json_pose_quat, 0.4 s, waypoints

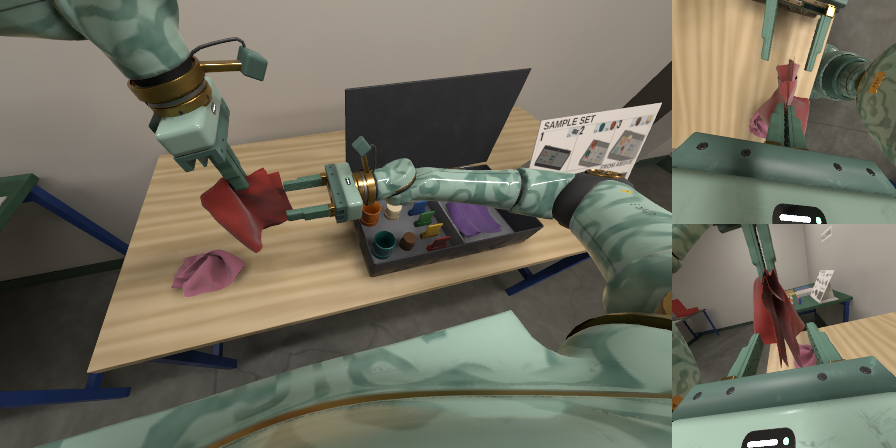R 409 -3 289, 3 100 -1, 100 -3 0, 62. L 404 67 361, 0 -14 -99, -100 2 0, 3. Base. Head -14 55. Camera 122 -17 604, 56 -14 -82, -24 -97 0
{"right": {"position": [0.409, -0.003, 0.289], "rotation": [0.492, -0.509, -0.494, -0.505], "gripper": 0.062}, "left": {"position": [0.404, 0.067, 0.361], "rotation": [0.048, 0.697, -0.714, 0.049], "gripper": 0.003}, "base": [0.000, 0.000, 0.000], "head": [-0.242, 0.961]}

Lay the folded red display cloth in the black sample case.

{"right": {"position": [0.410, 0.041, 0.290], "rotation": [0.491, -0.509, -0.494, -0.505]}, "left": {"gripper": 0.002}}
